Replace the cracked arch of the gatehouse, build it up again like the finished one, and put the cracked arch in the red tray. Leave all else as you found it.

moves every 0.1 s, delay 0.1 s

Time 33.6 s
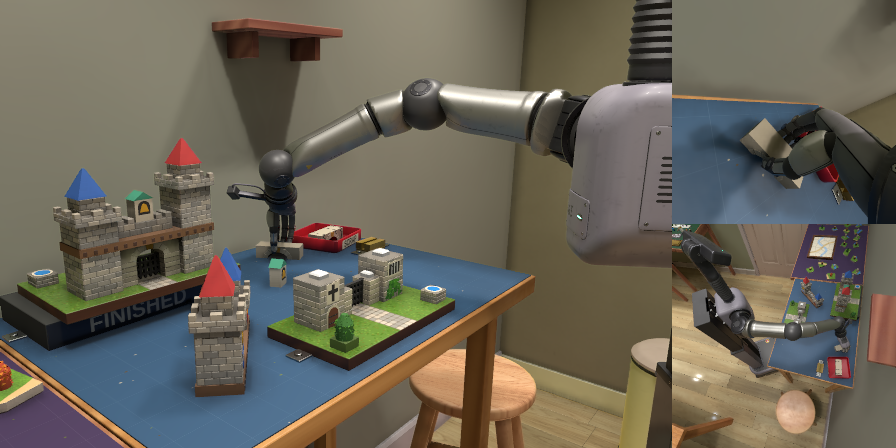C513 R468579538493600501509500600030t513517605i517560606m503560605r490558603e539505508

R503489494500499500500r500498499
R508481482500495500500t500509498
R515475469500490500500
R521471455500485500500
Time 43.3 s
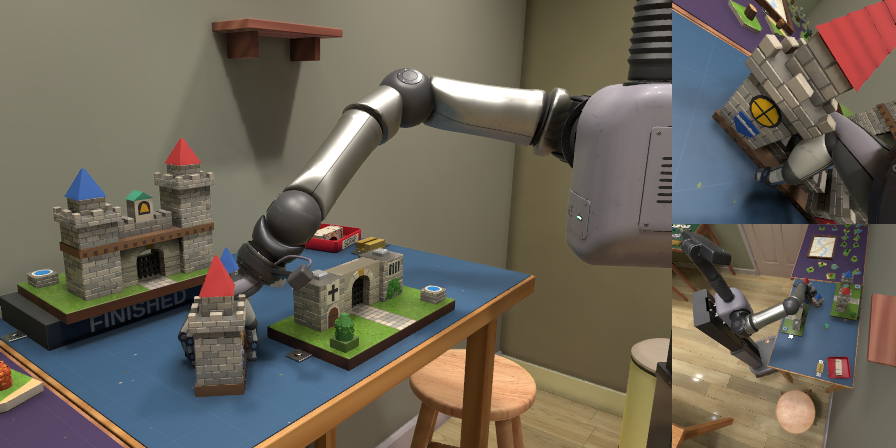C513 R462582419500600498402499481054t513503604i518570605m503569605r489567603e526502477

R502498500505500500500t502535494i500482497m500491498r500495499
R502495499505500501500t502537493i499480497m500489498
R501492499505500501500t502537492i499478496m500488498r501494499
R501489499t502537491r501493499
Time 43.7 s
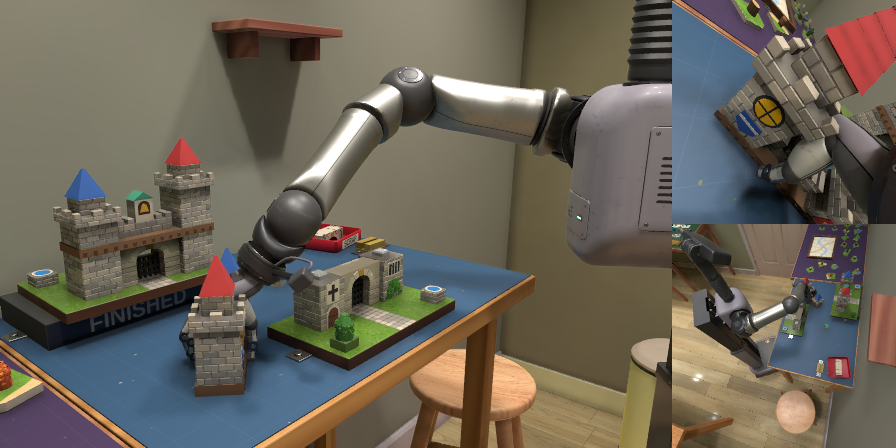C513 R463582419500600503402500481050t513506605i517569605m503568605r489567602e526501475

R501487499
R501489499
R501490499
R501493499501501500500
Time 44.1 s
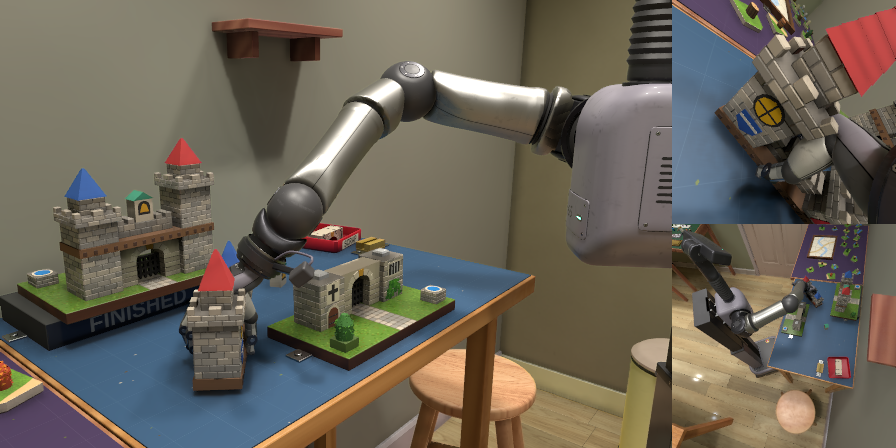C513 R463579419499600504402500480050t514506605i517569605m503568605r489567602e526499475

hold
Rt500537491
hold
R501497500
R501493500
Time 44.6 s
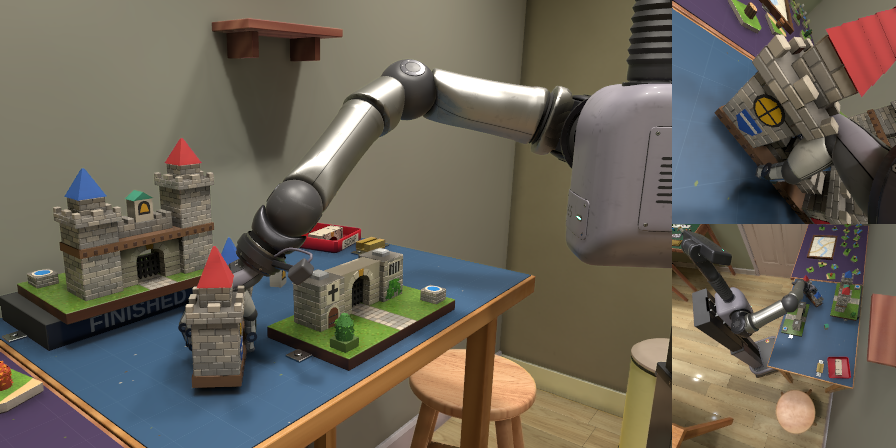C513 R462578419499600505402500481050t514506605i517569605m503568605r489567602e526499474

R501488500
R503477501t499537491
R505467502500501500500
R509455506500504500500
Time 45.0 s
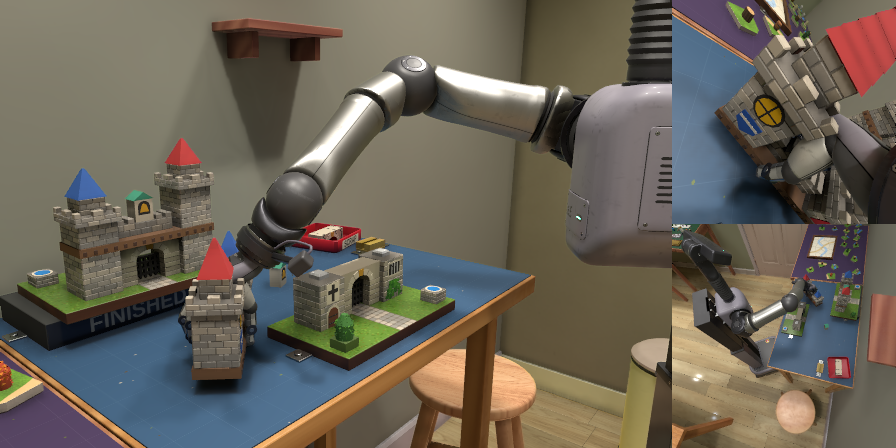C513 R463575419499600505402500481050t514506605i517569605m503568605r489567602e527497475

R514449511500508500500
R521448518500512500500
R529452523500516500500
R535461529500520500500
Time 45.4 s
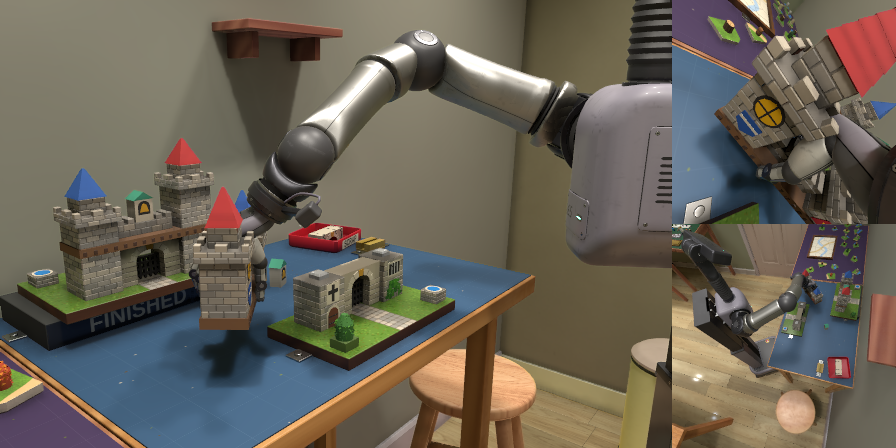C513 R468559424500600504400500492050t513506605i517569605m503568605r489567602e532485481

R538470532500522500500
R540479534500524500500t499537491m501488497e521478524
R540487535500524499500e520483523
R541492536500524499500
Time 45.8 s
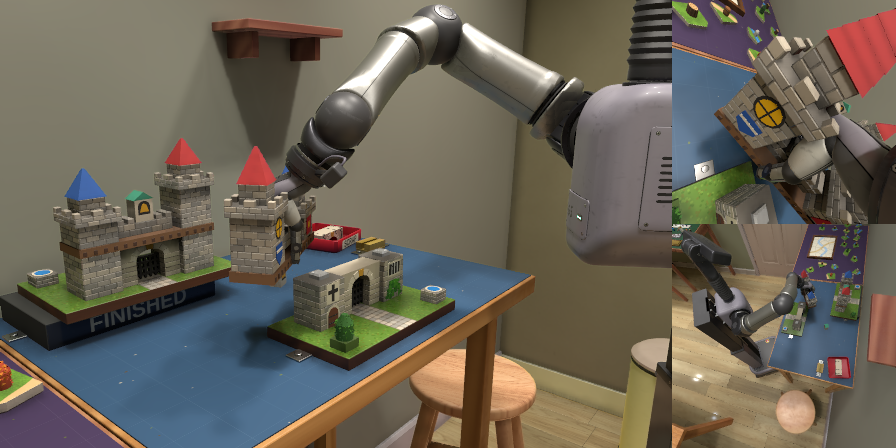C513 R480551434501600504401500517050t513506605i517569605m503568605r489567602e539477488

R541496536500524500500
R541499535500524500500
R540503534500524500500
R536508530500521500500
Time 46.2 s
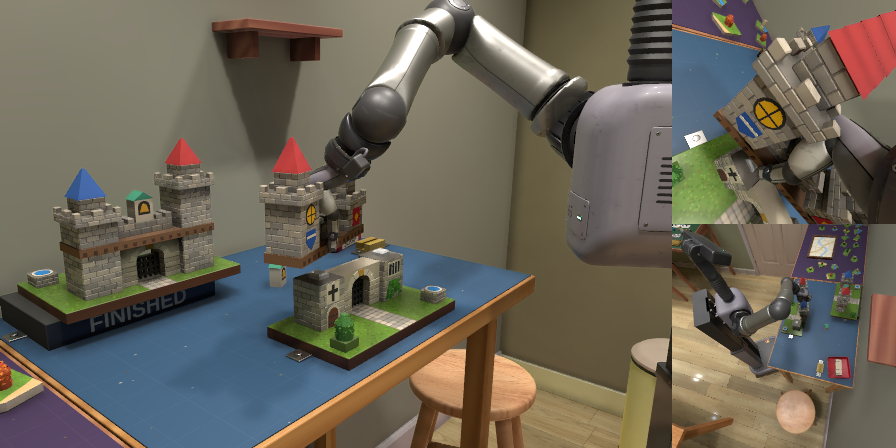C513 R493551445501600502409500542050t512506605i517569605m503568605r489567602e545473495

R530512525500518499500
R520513517501512499500
R512512510501507499500
R506508504
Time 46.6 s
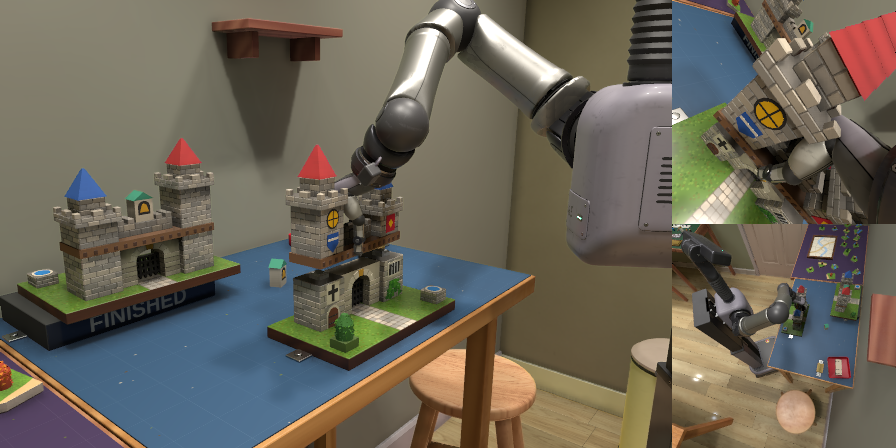C513 R500555452502600502417501556050t512506605i517569605m503568605r489567602e547473497

hold
hold
hold
hold
R501500498500502500500
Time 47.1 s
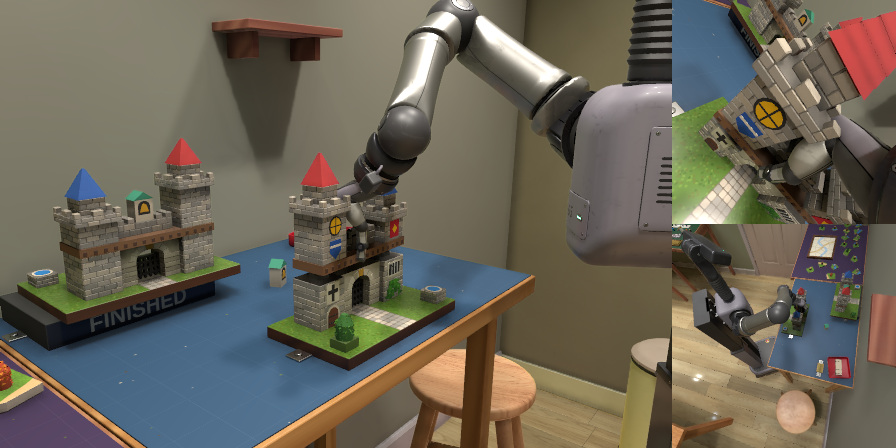C513 R501557453502600502417501556050t512506605i517569605m503568605r489567602e547473497

R501502498500504500500
R501504498
R500505498500503500500
R500505499
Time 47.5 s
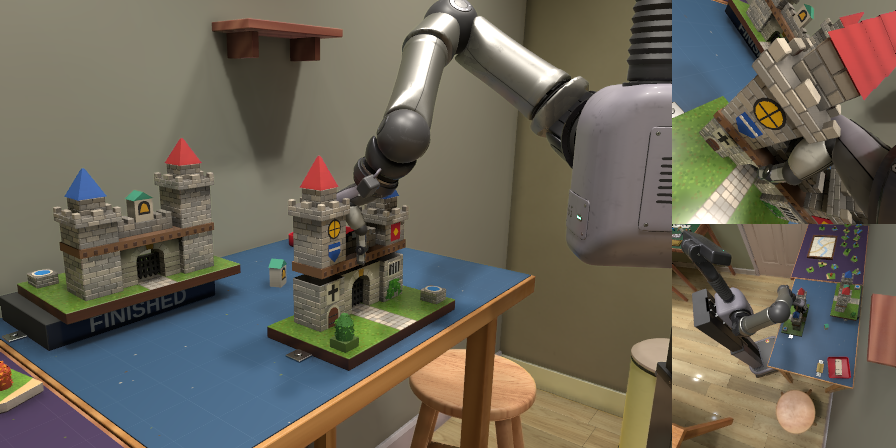C513 R501558453503600502419501559050t512506605i517569605m503568605r489567602e546474496

R501505499
R501505499
R501504499
R501502499
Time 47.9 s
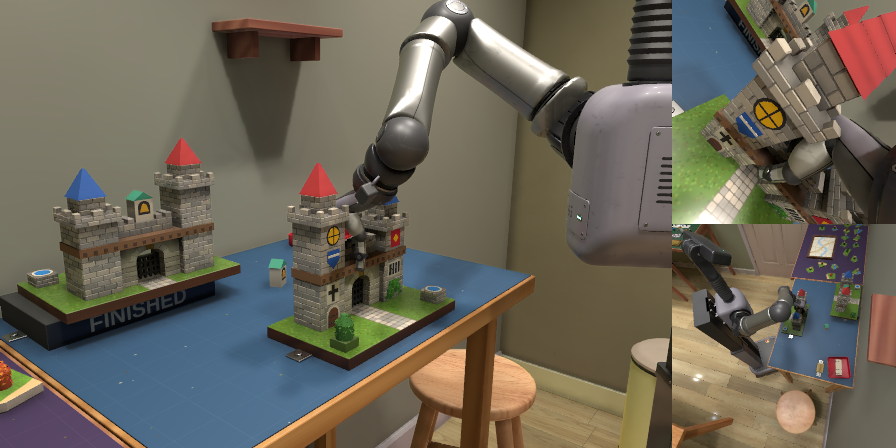C513 R501560453503600502420501560050t512506605i517569605m503568605r489567602e544475496

hold
Rt502537491i500479496r500494499
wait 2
R501502499499500501500t500520498i500489499m500494499r500497500
R501501499497500502500t499500500i499500500m500499500r501500500
R502501499496500503500t500499500i500502500m500502500r500502500
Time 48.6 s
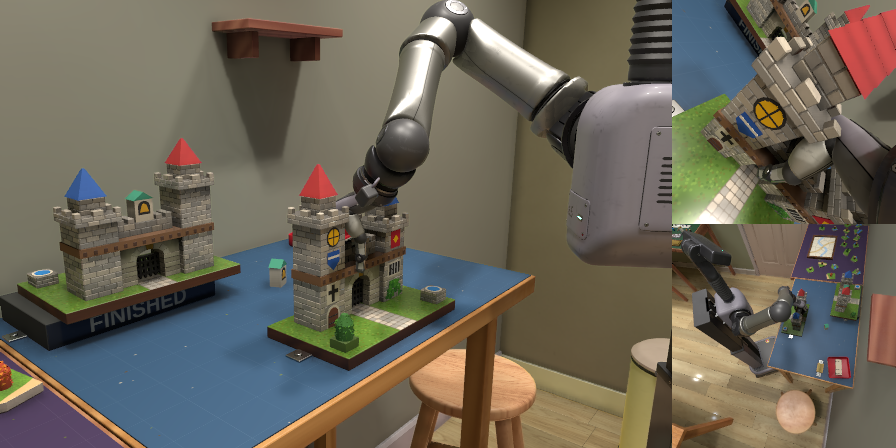C513 R501561453502600502420501560050t512505604i517569605m503568605r489567602e544475495

R502501500495500503500t500498500i500503500m500503500r500503500
Rt500497500i500504500m500504500r500504500
Rt500494500i500507500m500507500r500508500
Rt501494500i500508500m500509500r500510500
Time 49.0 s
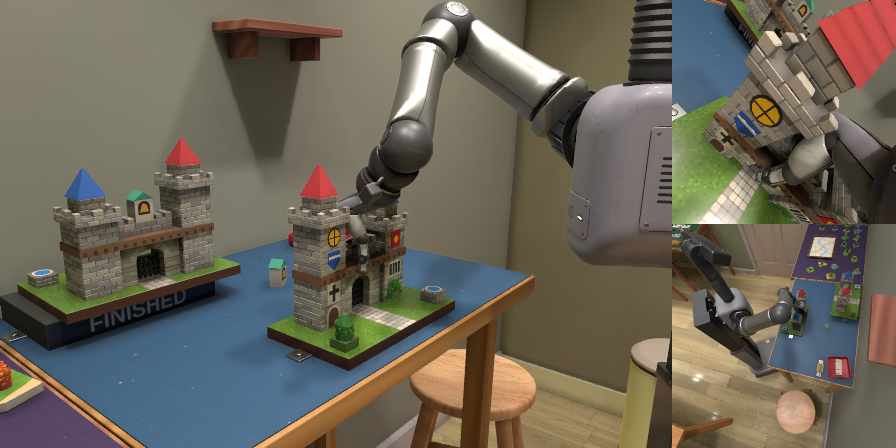C513 R501561453499600497420501560058t512501604i517573605m503572605r489571602e545475498

Rt501497500
Rt501500500
hold
R500498499t500501500
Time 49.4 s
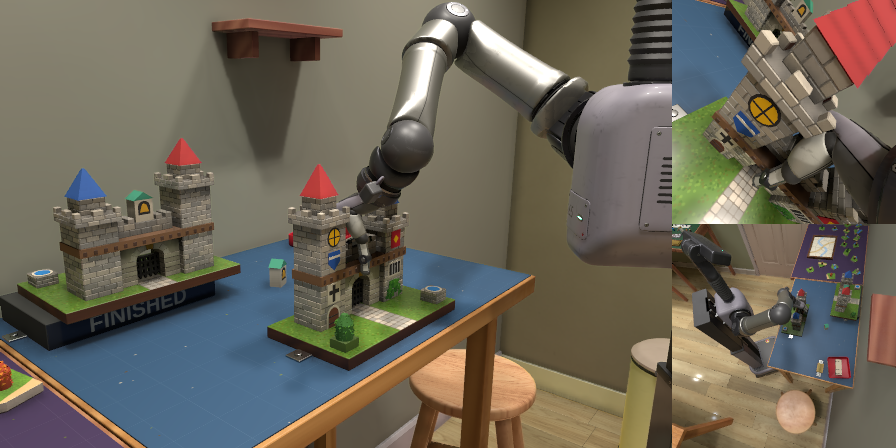C513 R501561453499600497420501560070t513497604i517580605m503580605r489580602e545475498

R501493500
R502486501
R504475503
R504465504t500505500i500496500m500496500r500497500
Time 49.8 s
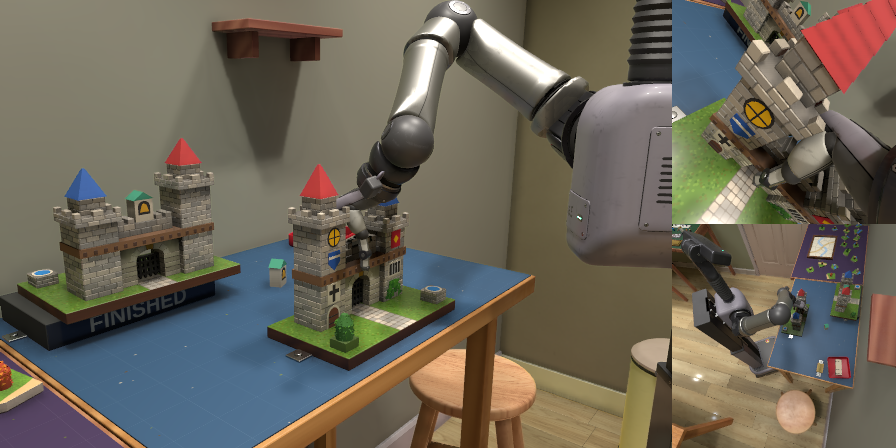C513 R501558453499600497420501560069t513498604i517580605m503580605r489580602e547474499

R501457507500499500500t500512500i500488500m500488500r500489500
R496456510500498500500t500512500i500488500m500488500r500489500
R487466519501495500500t500512500i500489500m500489500r500489500
R479482529501492500500t500508500i500496500m500498500
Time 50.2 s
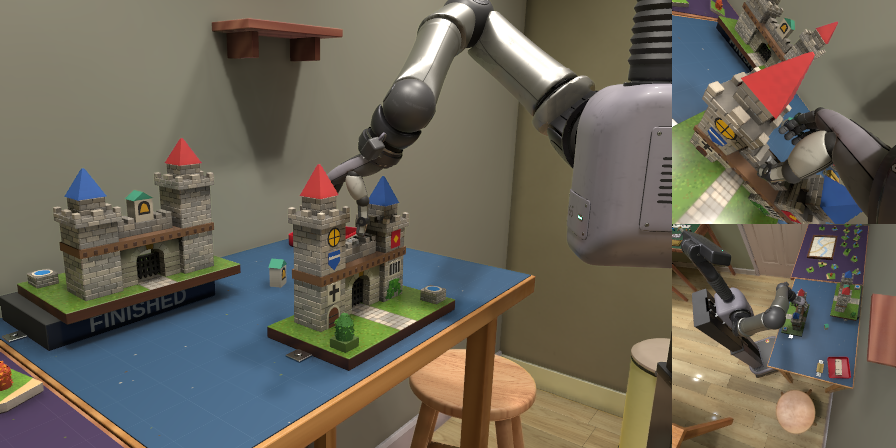C513 R501546456499600496419501559047t513509605i517569605m503569605r489570602e553470503

R471502538501490500500t500501500i500497500m500497500r500497500
R466518545501488500500t500504500i500496500m500497500r500498500
R464528548502488500500t501516497i500489499m500493499
R463533549502487500500t500505500i500497500m500498500e501531525
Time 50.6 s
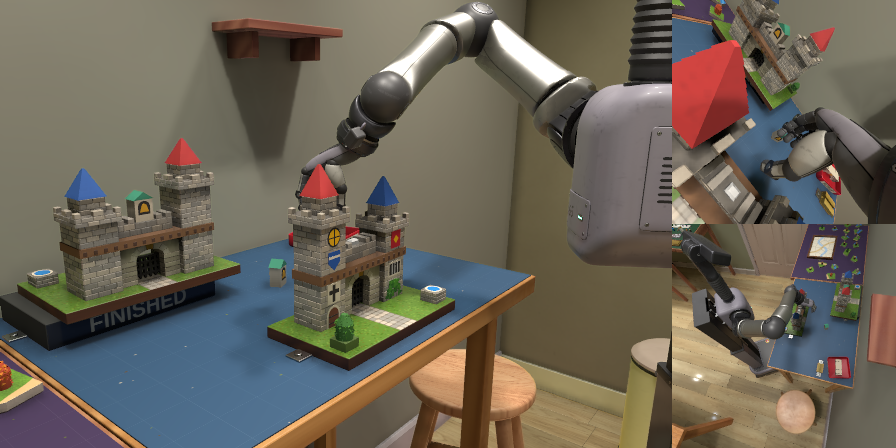C513 R490548470499600497412501548032t513518604i517561605m503563605r489565603e558476513

R463534549502487500500t500497500i500503500m500501500
R464535549502487500500
R466535546502488500500
R470535541502489500500
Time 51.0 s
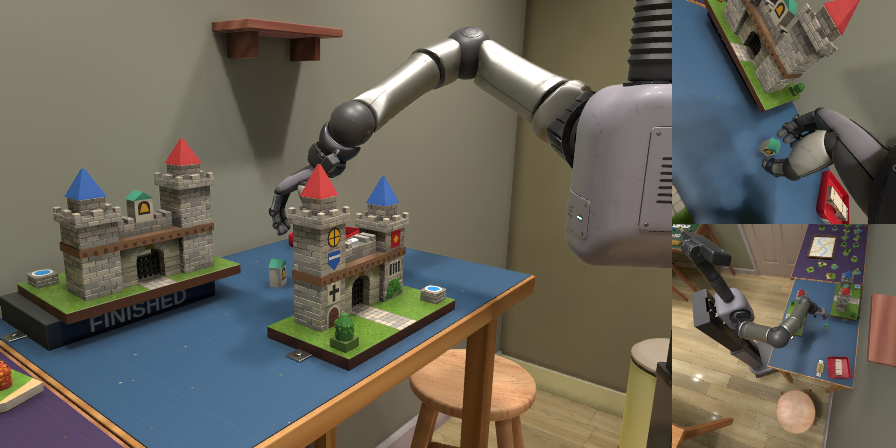C513 R479559485500600499406501535036t513516604i517564605m503564605r489565603e558485518

R478531531501492501500
R486524520
R493515510
hold
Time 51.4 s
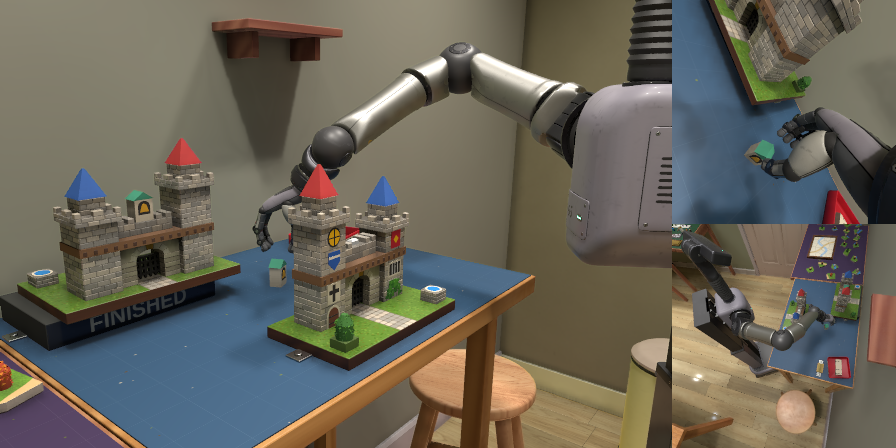C513 R473568494500600500404500529036t513515604i517564605m503564605r489565603e555490519

hold
hold
hold
R501505498
R501512498
